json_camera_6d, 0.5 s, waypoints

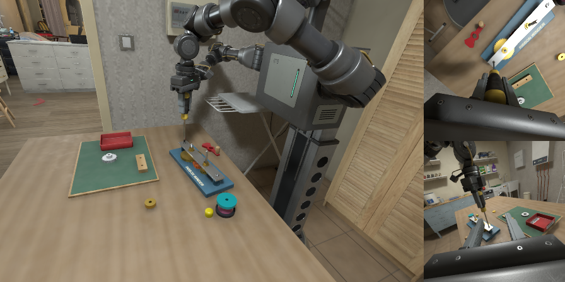R -132 -239 949, -15 49 -86, -99 -14 9, 46. L -99 -119 766, -8 88 47, -46 38 -80, 29. Base. Camera 462, 8 -88 -47
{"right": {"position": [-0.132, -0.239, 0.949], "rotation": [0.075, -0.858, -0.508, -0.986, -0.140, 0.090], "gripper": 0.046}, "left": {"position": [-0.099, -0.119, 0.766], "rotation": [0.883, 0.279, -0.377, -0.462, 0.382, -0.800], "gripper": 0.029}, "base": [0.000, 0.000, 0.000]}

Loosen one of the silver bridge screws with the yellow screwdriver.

{"right": {"position": [-0.132, -0.238, 0.948], "rotation": [0.075, -0.858, -0.509, -0.986, -0.140, 0.091], "gripper": 0.046}, "left": {"position": [-0.097, -0.116, 0.768], "rotation": [0.795, -0.232, 0.560, 0.601, 0.421, -0.679], "gripper": 0.000}, "base": [0.000, 0.000, 0.000]}
